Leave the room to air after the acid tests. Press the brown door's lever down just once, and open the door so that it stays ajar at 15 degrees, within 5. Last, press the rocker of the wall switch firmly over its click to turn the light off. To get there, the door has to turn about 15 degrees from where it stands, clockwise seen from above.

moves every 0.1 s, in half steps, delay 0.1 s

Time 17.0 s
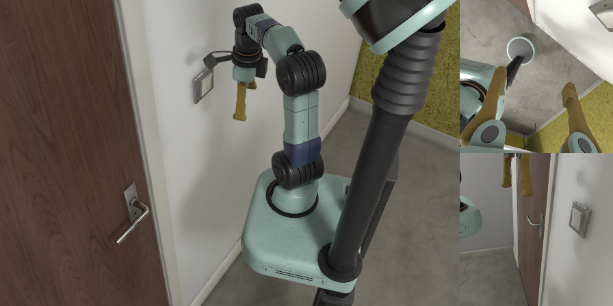C548 R511705470500600500523500597100e533644424

hold
R500504500
R500512500e500512500
R500522500e500526500
R500534500e500538500
R500544500e500542500
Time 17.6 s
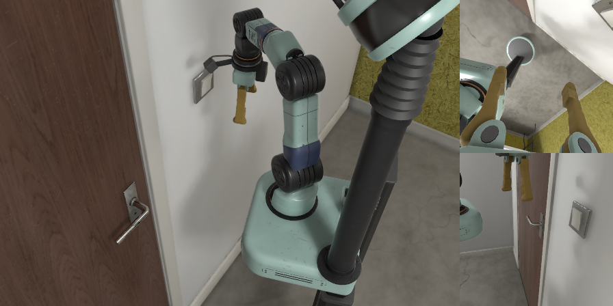C548 R511708470500600500523500597100e533647424

R500554500e500544500
R500552500e500544500
R500546500e500544500
R500542500e500544500
R500544500e500544500
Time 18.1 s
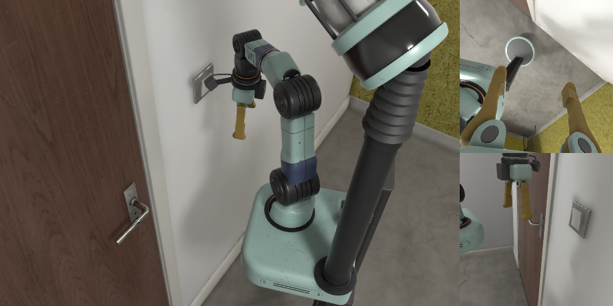C548 R511720470500600500523500597100e533658424

R500542500e500544500
R500544500e500544500
R500544500e500544500
R500544500e500544500
R500540500e500544500
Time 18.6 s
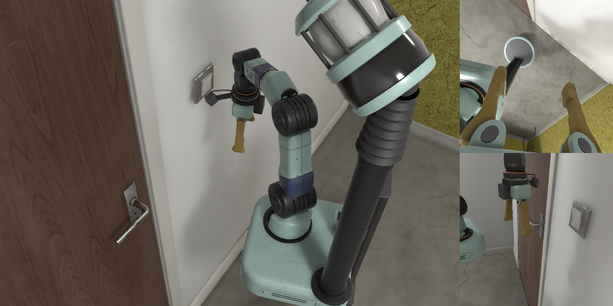C548 R511734470500600500523500597100e533670424

R500542500e500544500
R500544502e500544500
R500544500e500544502
R500542500e500544500
R500536500e500544500
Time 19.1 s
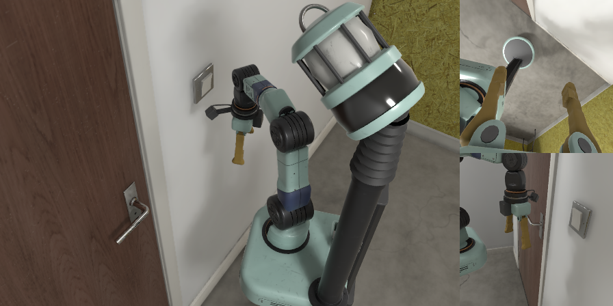C548 R511745470500600500523500597100e533682424

R500526500e500538500
R500514500e500522500
hold
hold
hold
hold
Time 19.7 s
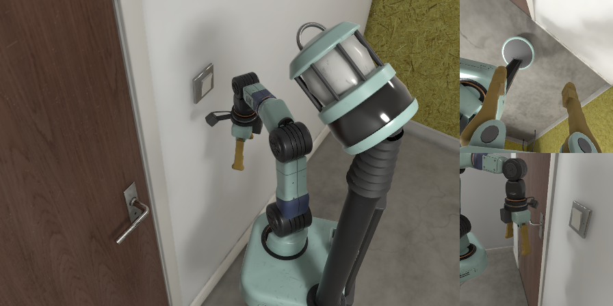C548 R511750470500600500523500597100e533689424

R489502494504498501460
R476502488508494499460
R453500476518486499460
R435500467526480500500
R419502454534472506500
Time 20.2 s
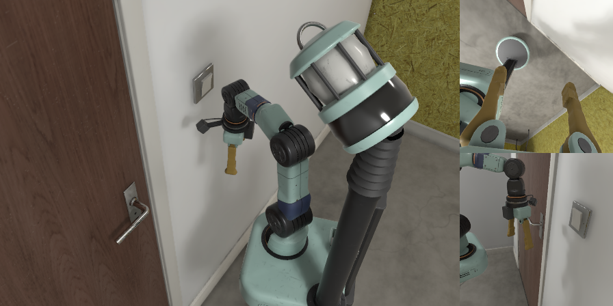C548 R503750467501599510516490598098e533689421

R410504444537468508460
R411508438539464509481
R415510437539464511500
R419510438538462515500
R424512436538460517500
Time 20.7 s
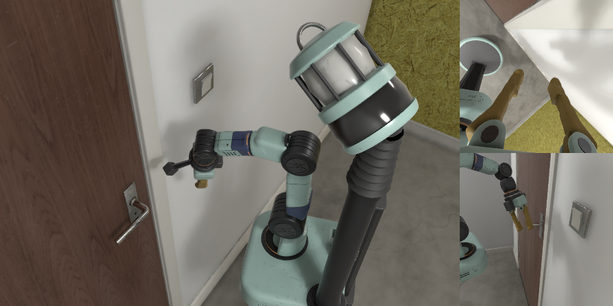C548 R481751452487589543489455589046e538689416

R430514435536460516500
R432514434533460518500
R436514432533460518500
R443516431533460518500
R448518434535460520500
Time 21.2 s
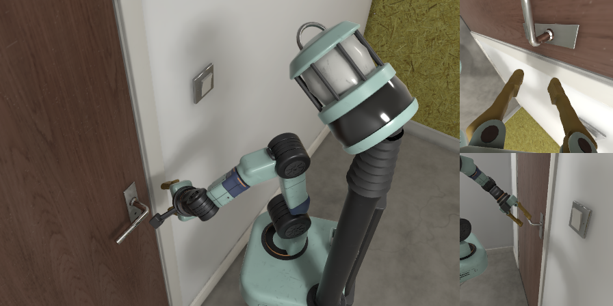C548 R463755434456567560471426561046e531689414

R452518437533458520500
R455518440532460518500
R461518443528464517500
R466516450520470516500
R468514460514476511500
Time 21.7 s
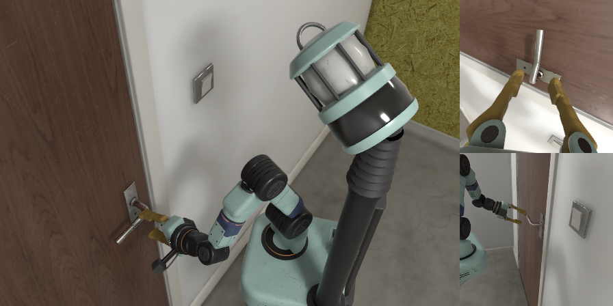C548 R452759419430542557469410529046e519693403

R474512475509484506500
R482508487504492503500
R490504496
hold
hold
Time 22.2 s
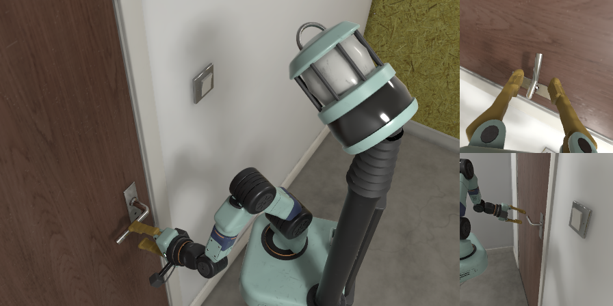C548 R446762413421534551471406518046e513697398

R500500500
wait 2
R486508512
R470514523
R456520533500498500500
R449522536
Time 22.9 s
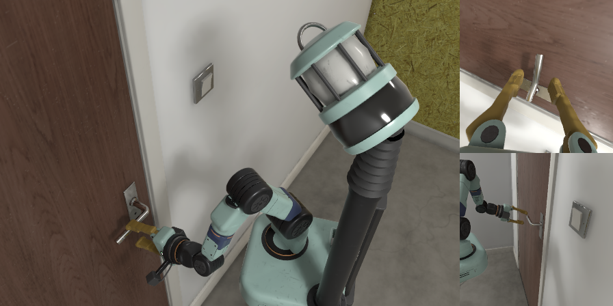C548 R443763415421534551471406519046e511698399

R454522531
R463516524500500500460
R477510516500500500460
R488506510500500500460
R495502503
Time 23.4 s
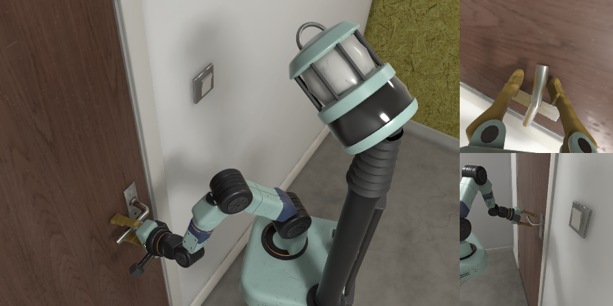C548 R433768422421535550471406518046e502703402

R498500502500500500462
R500500500
hold
hold
hold
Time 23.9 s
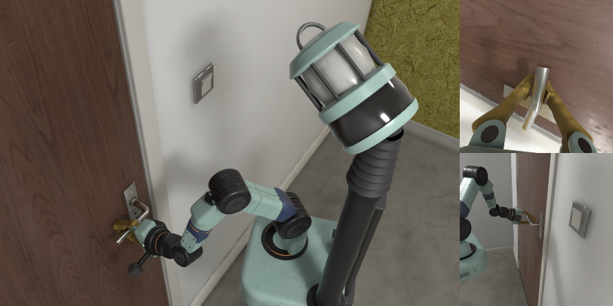C548 R432768423421534550471406518003e502703402

hold
hold
R498512502500500502500
R498524502
R501534504507500493500
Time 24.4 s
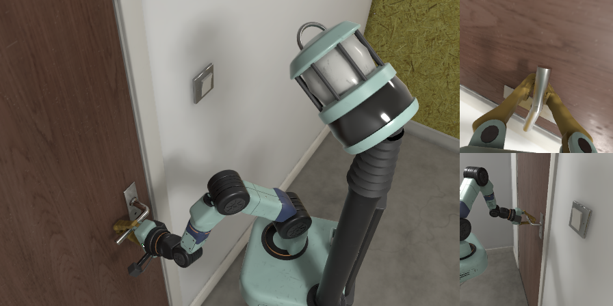C548 R432769423420534550472406518000e501704402

R507538505519500485500
R513542508530500481500
R516546513534500479500
R521548520536500480500
R525544522534500479500
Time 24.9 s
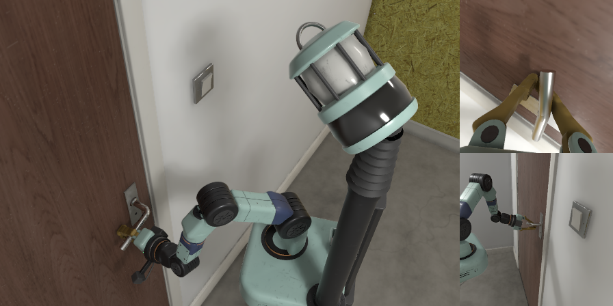C548 R433778426426533558458409498000e496711400

R523534522529500483500
R517524521520500489500
R509516518511500496500
R506512515
hold
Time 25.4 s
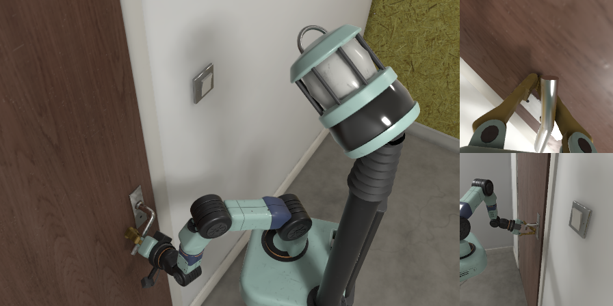C548 R436783428429530564447417481000e492717398

hold
R510508510
R518508503498502502500
R526504492493504505500
R530498479488506510500
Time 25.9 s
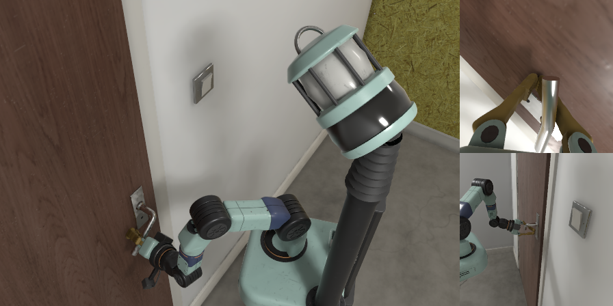C548 R437784427431531565447417483000e493717397

R532490469483506517500
R529484462476506520500
R527480462476506522500
R525476462478504525500
R525478462480504525500
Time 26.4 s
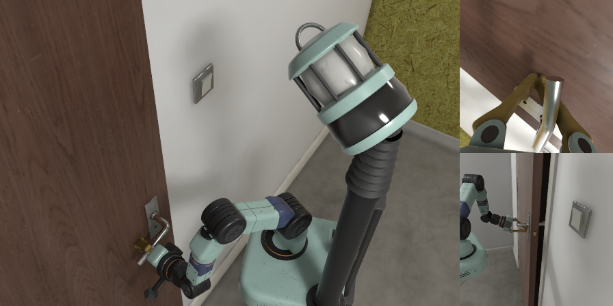C548 R444781418433536566454411502000e499712391

R524478464483504526500
R526482466488504520500
R528484466493504517500
R528488468496504513500
R525494470498504512500
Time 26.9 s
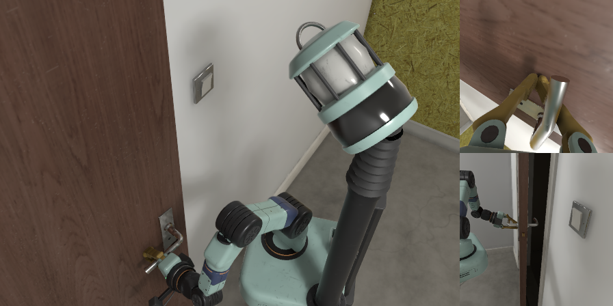C548 R452776408434537566468407520000e507709386

R522496475498504510500
R520498477501504508500
R516498480501504506500
R513498484
R508498487501500506500
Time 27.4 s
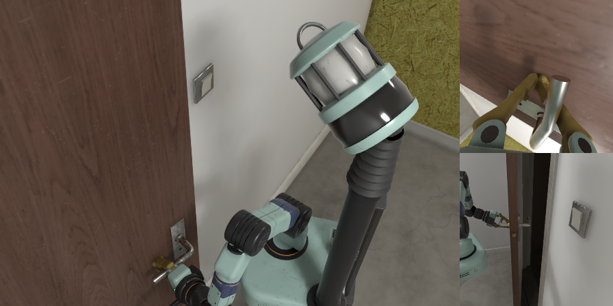C548 R458775401436536568473407523000e511709382

R506498491501502506500
R503498492
R503498496501500504500
R500500498
hold
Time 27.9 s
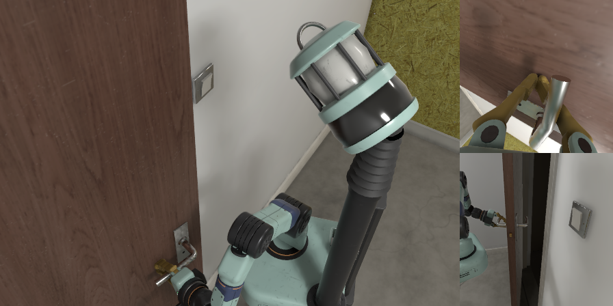C548 R460774399437536569475407525000e512710381

hold
R510484490501500504500
R518468479499500504540
R518468479501500504540
R512476490502500502540
R502488498502500502540
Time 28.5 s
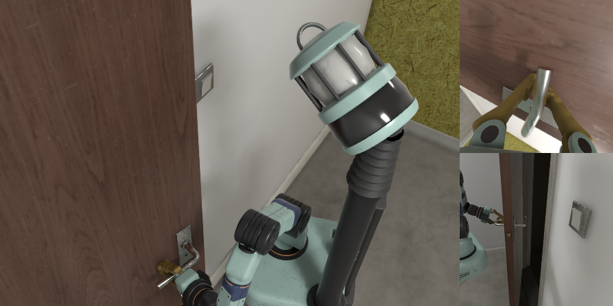C548 R463769396436535568476406525000e516707381

R498496502500500500540
R500500500500500500525
hold
hold
hold
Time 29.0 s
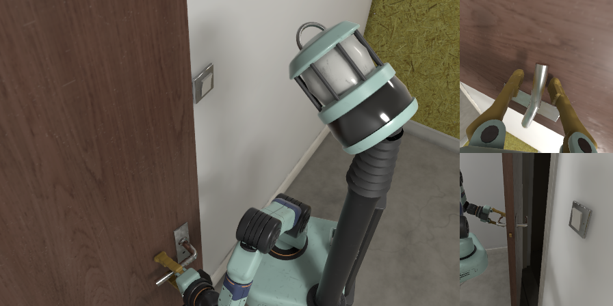C548 R463768396436534568477406525046e516706381

hold
R505496493
R515492482
R536482470500502498500
R555476465501504492500
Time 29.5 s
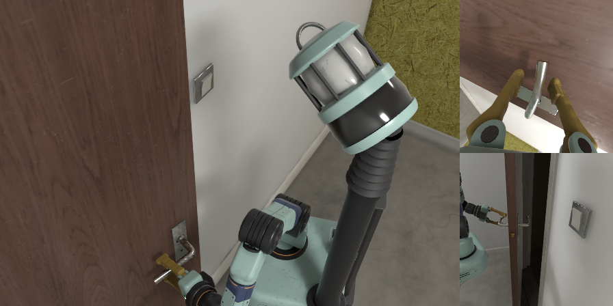C548 R465766393436534569476406525046e517706381

R574478482502506476500
R585484512503510460500
R583482547504514452500
R573476573504516450460
R559464593508518455460
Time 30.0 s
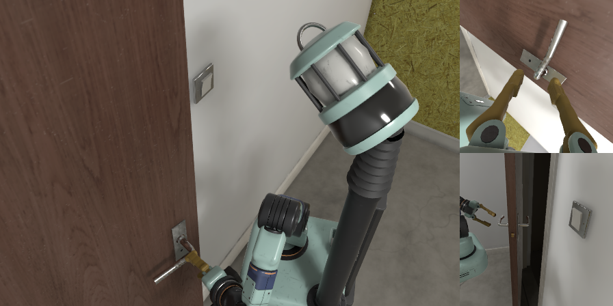C548 R485761395453549573452416526046e526699386

R549454604509520459460
R542450611510522465500
R536450614513522472462
R533454617514520476500
R531458619514520480500
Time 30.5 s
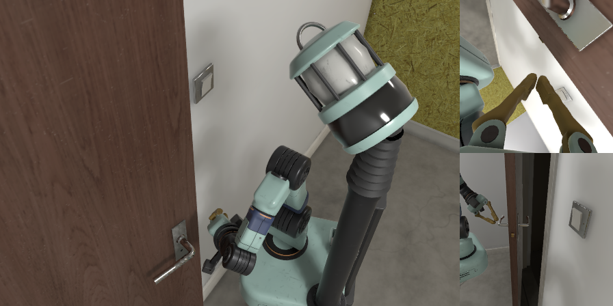C548 R497749423484554582432433531001e531690407

R528464620515520484500
R526468622517520485500
R524472622520516487500
R520472621522512492500
R514468622521506493500
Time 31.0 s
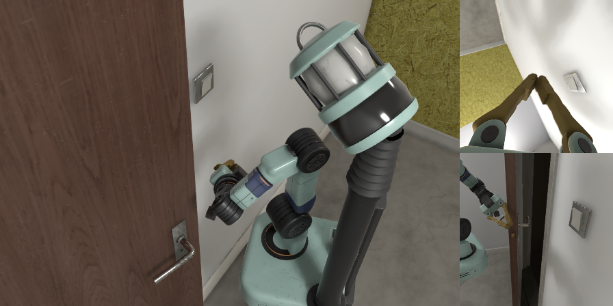C548 R503741455505544589429439534000e541689418

R506464623521500495500
R494458619522492500500
R481452614524486502500
R470448604522478504500
R464446593520474503500
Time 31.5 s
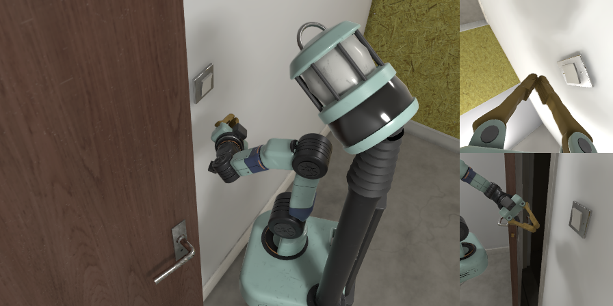C548 R502730486501528596427435520000e543689414

R466446569516476503500
R470452546514478502500
R476462524512484502500
R484474511508490501500
R491486505
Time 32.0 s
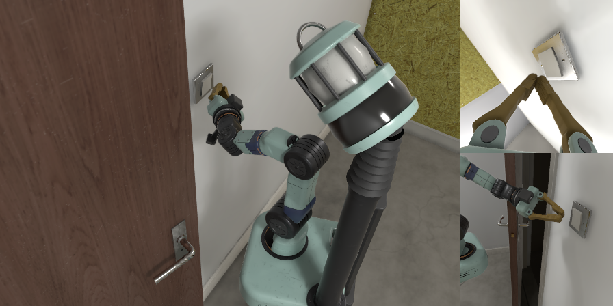C548 R494718500484516597427432499000e540689414

hold
hold
hold
R495500507
R489500516
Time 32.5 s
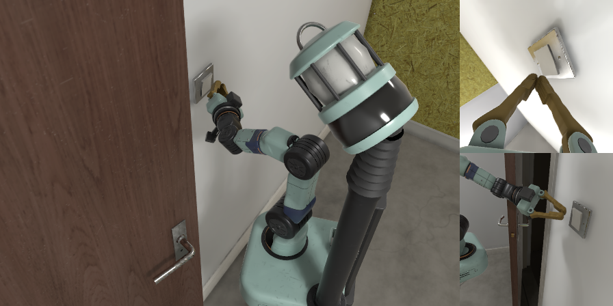C548 R493717501483515597427432498000e540689413

R486500522
R486498520
R485498516
R484500509
R485500508
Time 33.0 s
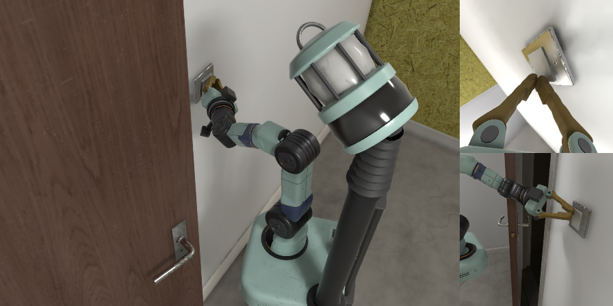C548 R490717505483516597427432498000e536689417

R486500508
R484500509500498500500
R486502508
hold
hold
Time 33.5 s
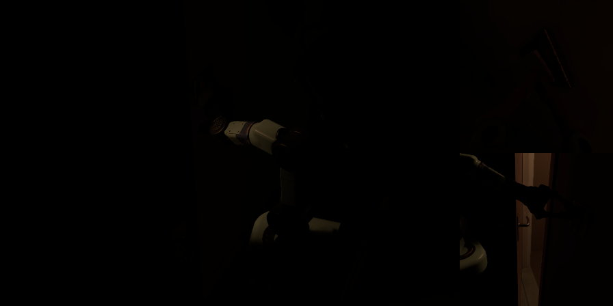C548 R488717506483515597427432498000e534689419

R500502502
R512502500500500500540
R538502500500500500540
R564498505500500500540
R577496515500500502540
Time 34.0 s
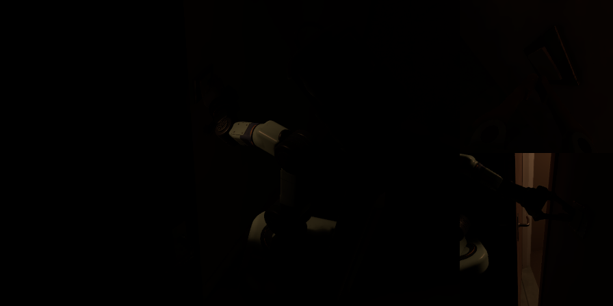C548 R493717506482515597427432497002e536689416

R571500526500500502540
R551504525500502500540
R531502519500502498540
R517500509500502498537
hold
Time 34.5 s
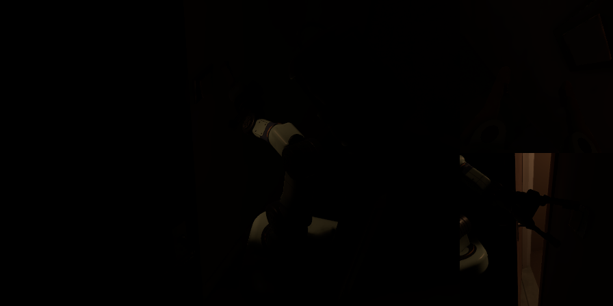C548 R507717512482515597427432497097e539689412

hold
hold
hold
hold
hold
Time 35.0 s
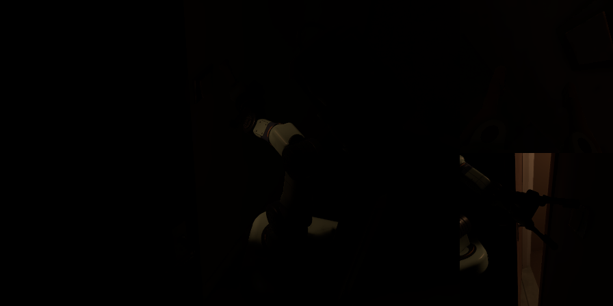C548 R508717512483515597427432498100e539689412

hold
hold
hold
hold
hold
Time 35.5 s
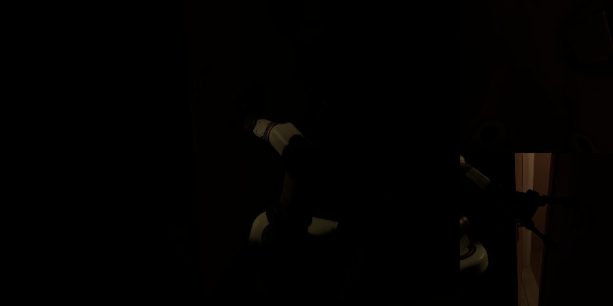C548 R508717512483515597427432498100e539689412

hold
hold
hold
hold
hold
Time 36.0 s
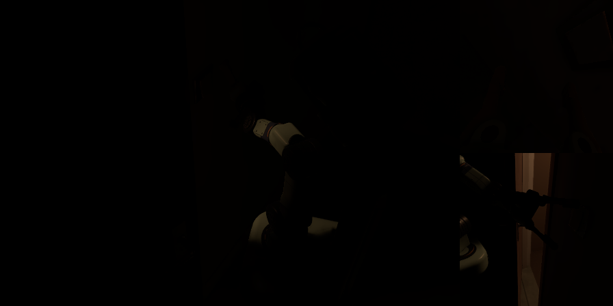C548 R508717512483515597427432498100e539689412

done
